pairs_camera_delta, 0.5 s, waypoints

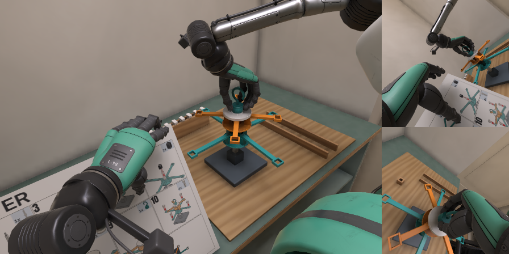R 119 -61 656, 9 82 57, 85 -36 38, 19, tips 15 30 124, 21 61 124, 4 66 126, -12 59 122, -27 61 109. L -73 58 450, 8 22 97, -32 93 -18, 96, tips 15 12 123, 21 -106 124, 4 -106 125, -13 -107 122, -28 -104 102. Base. Camera 565, -9 -81 -57

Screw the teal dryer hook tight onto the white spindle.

R: position x=+1 y=-2 z=-2 rotation rx=+1.5 ry=+12.5 rz=+8.7 grip=-19 thumb thumb_x=+5 thumb_y=+27 thumb_z=-10 index index_x=-1 index_y=-13 index_z=-4 middle middle_x=+0 middle_y=-14 middle_z=-5 ring ring_x=+0 ring_y=-4 ring_z=-2 little little_x=+0 little_y=-2 little_z=+0 | L: position x=+1 y=+0 z=+0 rotation rx=-0.1 ry=+0.1 rz=-0.1 | base forward=+0 left=+0 turn_left=+0.0
